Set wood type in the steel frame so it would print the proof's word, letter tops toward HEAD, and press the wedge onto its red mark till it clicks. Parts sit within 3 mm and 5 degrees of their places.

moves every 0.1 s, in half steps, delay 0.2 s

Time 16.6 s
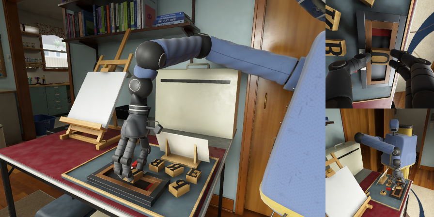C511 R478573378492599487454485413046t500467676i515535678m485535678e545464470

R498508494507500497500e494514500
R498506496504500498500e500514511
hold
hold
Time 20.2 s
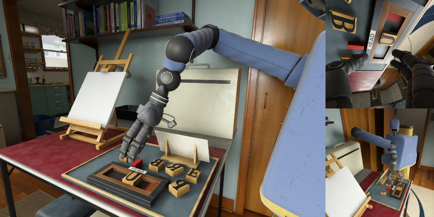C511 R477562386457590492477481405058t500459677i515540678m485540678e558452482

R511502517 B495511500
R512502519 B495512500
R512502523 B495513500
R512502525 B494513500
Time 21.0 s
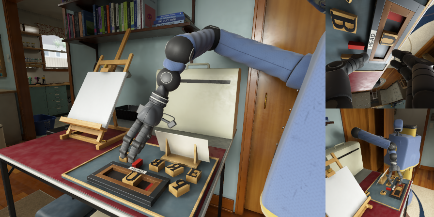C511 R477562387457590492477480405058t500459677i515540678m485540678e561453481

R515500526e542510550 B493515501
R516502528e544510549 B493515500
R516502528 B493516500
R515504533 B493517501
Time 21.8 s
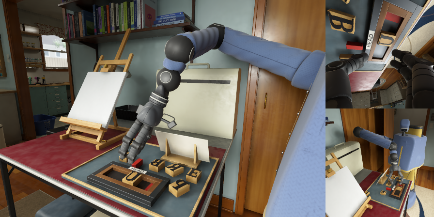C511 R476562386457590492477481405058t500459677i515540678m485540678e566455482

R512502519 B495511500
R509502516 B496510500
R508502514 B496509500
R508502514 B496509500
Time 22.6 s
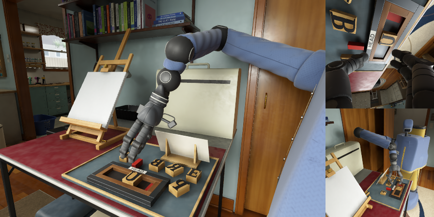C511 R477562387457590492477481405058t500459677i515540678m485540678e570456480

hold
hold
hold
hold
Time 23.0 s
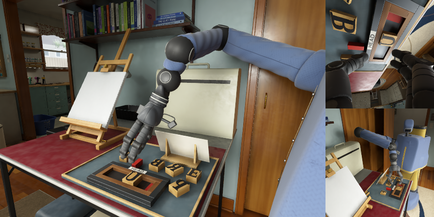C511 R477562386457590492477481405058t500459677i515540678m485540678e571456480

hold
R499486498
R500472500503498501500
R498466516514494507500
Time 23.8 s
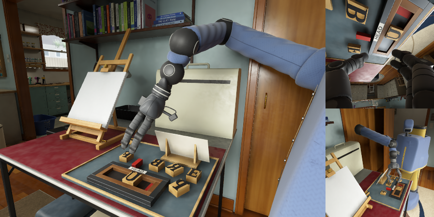C511 R476554395450587503489497401058t500459677i515540678m485540678e575447478

R483504613543458493500e545490521
R482506615538456487500e544496523
R480510616534456482500e537500522
R480514616529454475500e529502518
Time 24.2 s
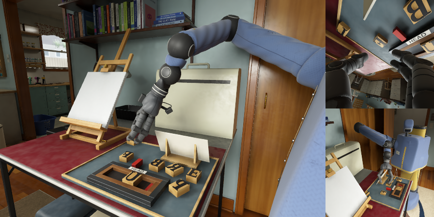C511 R472554421450586513521527406058t500459677i515540678m485540678e585445482

R481518613522454469500e518504512
R482526609514454466500e502508506
R480532601507454463500e483510496
R484540582498460464500e463516489
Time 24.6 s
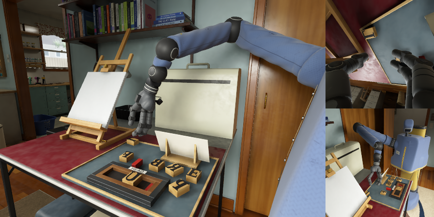C511 R468559446465593512558532425058t500459677i515540678m485540678e588446485

R487546557494472470500e454520486
R493542531494484481500e461520490
R497534510496494491500
R501518502500498496500
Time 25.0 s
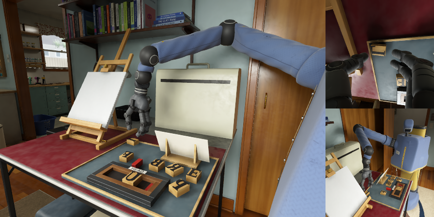C511 R466568460485599502579513440058t500459677i515540678m485540678e580450483

hold
R498500496
hold
hold
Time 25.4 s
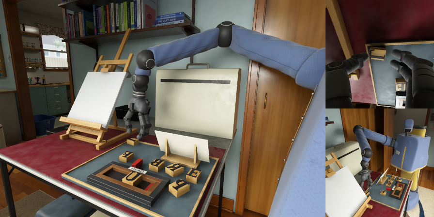C511 R466570460487599502580512441058t500459677i515540678m485540678e579451483

hold
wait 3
R495506498498500496500
R488514498499500492500
R484522498499500487500
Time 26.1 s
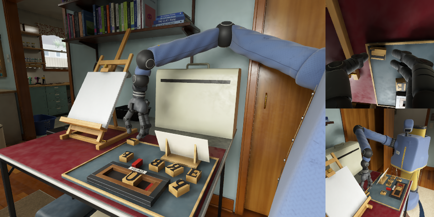C511 R465570460488599501580511441058t500459677i515540678m485540678e577452482

R484522498499500487500
R488520498499500487500
R495520498500500489500
R498516496
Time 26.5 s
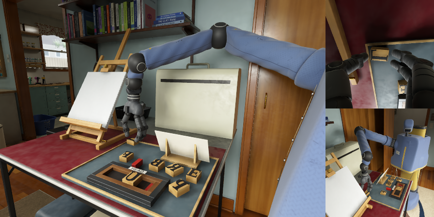C511 R463575460497600500581502441058t500459677i515540678m485540678e568454477

R499510498
R502504499
hold
hold
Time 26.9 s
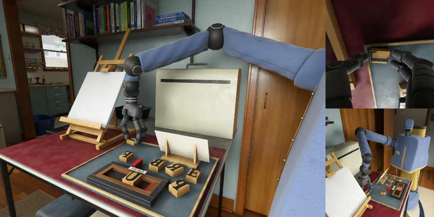C511 R463577460500600500581500441058t500459677i515540678m485540678e566456476

hold
R499502498t500505500i500495500m500495500
R499504498
Rt500505500i500495500m500495500
Rt500505500i500495500m500495500
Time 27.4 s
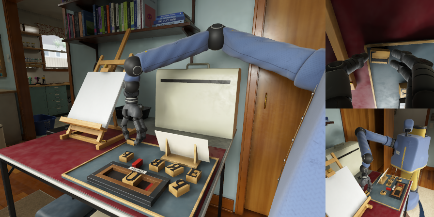C511 R462578460500600500581500441052t500462677i515537678m485537678e566456476

Rt500505500i500495500m500495500
Rt500501500i500499500m500499500
R505490496502498506500t500504499i500497499m500497499
R510480492504496516500t500508497i500494498m500494498
R513468484508490529500t500511497i500492498m500493498
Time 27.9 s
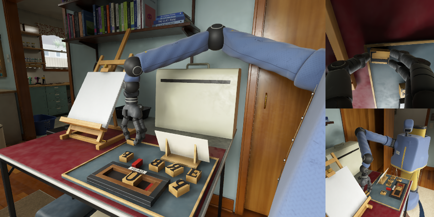C511 R462578460499600500581501441048t500464677i515535678m485535678e567455477

R514464471513482538500
R510462444522466543500m500492499e576466528
R505468422528454543500t500510498e556462510
R500476405532446532500
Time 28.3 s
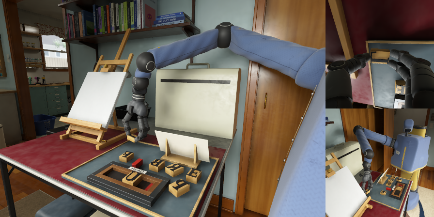C511 R464570456476597507584525452046t500465676i515534678m485534678e583449484

R495484398534442521500
R492490395536440509500
R491494393534440499500e453460443
R489494392530440490500e447458433
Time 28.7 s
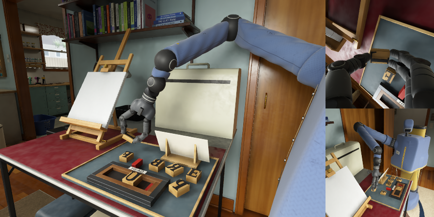C511 R463565436451586515587550498046t500465676i515534678m485534678e582441478

R487496393527440482500e445462429
R486500396523438476500e445468429
R485502398518438469500
R484504407509440464500
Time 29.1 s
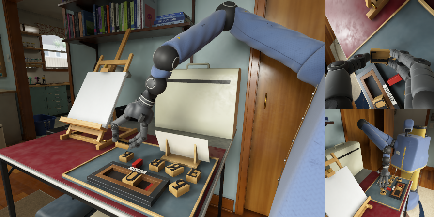C511 R461564412453587512580536548046t500465676i515534678m485534678e569433462

R484508414502444458500
R486510432494452459500
R489512451489464463500
R492514471491478471500
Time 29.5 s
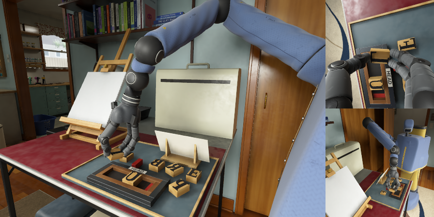C511 R458565392476597502558513581046t500465676i515534678m485534678e556432448

R496514484492488480500
R500508494
hold
R502502499500500500500
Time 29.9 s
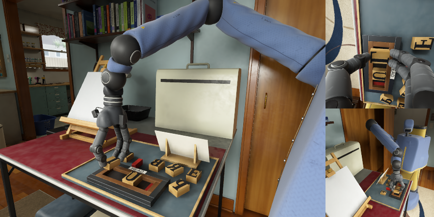C511 R457568387496600493547509588046t500465676i515534678m485534678e549435443

hold
hold
R502512499
R504524498499498498500
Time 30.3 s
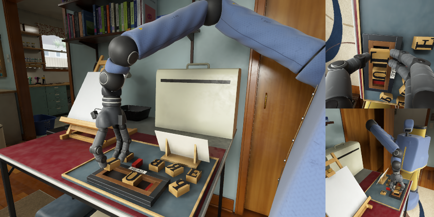C511 R457568387496600492547509588046t500465676i515534678m485534678e549436443

R504524498
R502518499500500500500
R502510499
R503506501
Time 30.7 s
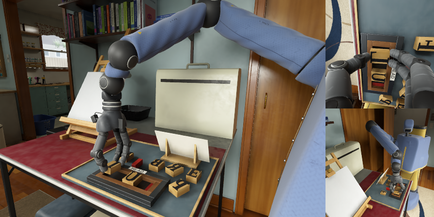C511 R458572387497600492546509588046t500465676i515534678m485534678e547438444

R502504499507500497500
R498506494512500493500e476482445
R497508493512500493500
R498508494509500496500
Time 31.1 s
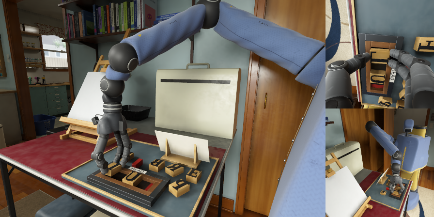C511 R458573387498600495546505589046t500465676i515534678m485534678e545437439

hold
hold
hold
hold
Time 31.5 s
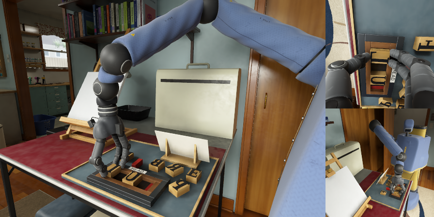C511 R458575386501600500546499589046t500465676i515534678m485534678e543436434

hold
hold
R502502499
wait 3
Rt500505499i500496499m500496499
R502502499t500501500i500499500m500499500
R502500499t500498500i500502500m500502500
R501496497t500497500i500503500m500503500
R499486498t500496500i500504500m500504500
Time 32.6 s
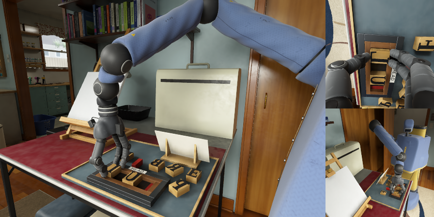C511 R458575386501600500546499589048t500464677i515534678m485534678e543436435

R502476499501500502500t500493500i500508500m500508500
R513470501499502518500t500491500i500509500m500510500
R529468501497506536500
R555472502498510548500
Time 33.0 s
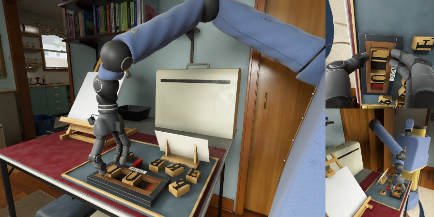C511 R458571386499600500546500589059t500459677i515540678m485540679e547433438

R577480503498514555500t500498500e604458576
R598486501498518548500e595456552
R612490500499522535500e572460529
R615498501503524514500e545456495
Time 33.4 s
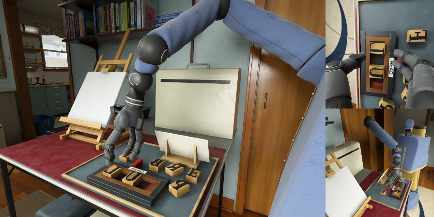C511 R470565388463593501551519584070t500453677i515545678m485546678e567425452

R611504502508526493500e523450461
R600508503513526473500e501448433
R590512503517526456500e480454418
R567516501516524448500e461474419
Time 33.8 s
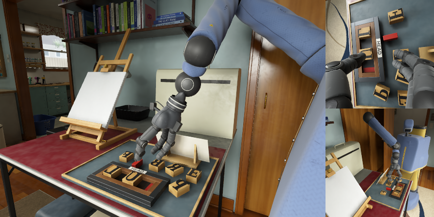C511 R495564388458590512564520574070t500453677i515545678m485546678e572415446

R541518501514520449500e451494427
R521518498511512459500
R509516496508506471500
R503510497503504486500
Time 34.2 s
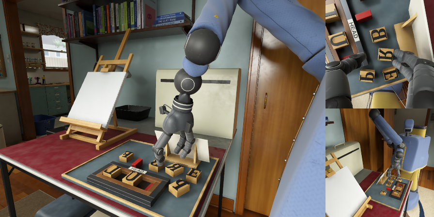C511 R509568390493596525576489564071t500453677i515546678m485546678e563412431

R499506498
R499502498501500497500
hold
hold
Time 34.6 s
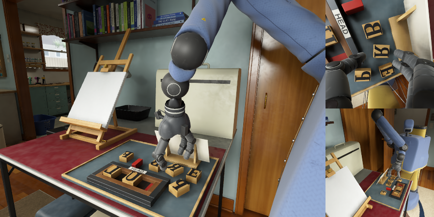C511 R510569389502596527576481562071t500453677i515546678m485546678e560414428

R500514504490500502500
R502526510479500502500
R502530514473502502500
R501528513475500502500
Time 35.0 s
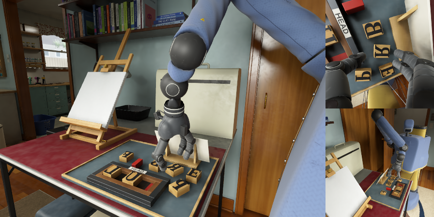C511 R510571390502597523576483563071t500453677i515546678m485546678e562417436

R502524506479500502500
R503520501484500502500
R499514503488500503500
R497508503492500501500
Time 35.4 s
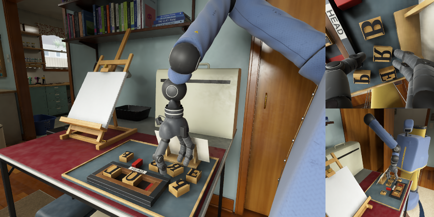C511 R510577392501600506576496564071t500453677i515546678m485546678e567425453

R499502503
hold
hold
hold
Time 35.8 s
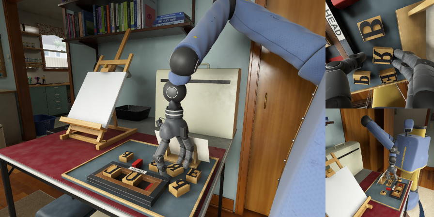C511 R510578393500600501576499565071t500453677i515546678m485546678e569427457

R499502498t500505500i500495500m500495500
R499504498498500501500
Rt500505500i500495500m500495500
Rt500505500i500495500m500495500
Rt500505500i500495500m500494500
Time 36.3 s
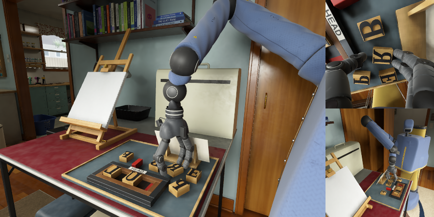C511 R510578393500600500576500564063t500457677i515542678m485543679e570428458

Rt500505500i500495500
Rt500505500i500495500m500494500
Rt500505500i500495500m500494500
Rt500506500i500495500m500494500
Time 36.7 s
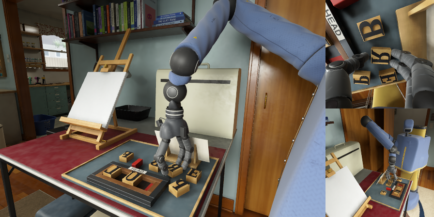C511 R510578393500600500576500565053t500462677i515537678m485537679e570428458

Rt500501500i500499500m500499500
Rt500505499i500497500m500496499
Rt500508498i500494499m500493498
Rt500511497i500492498m500491498
R499500498503500501500m500492498
R500492494509500501500t500511497i500492498m500491498e494474468
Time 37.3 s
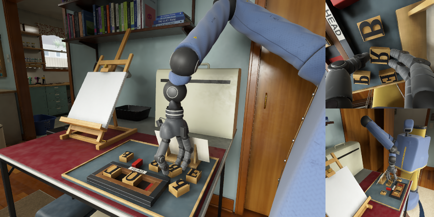C511 R510578393500600500576500565047t500465677i515534678m485534679e570428458

R497480488517500504500
R492464480523498514500
R481454475524492527500
R456454477513484538500
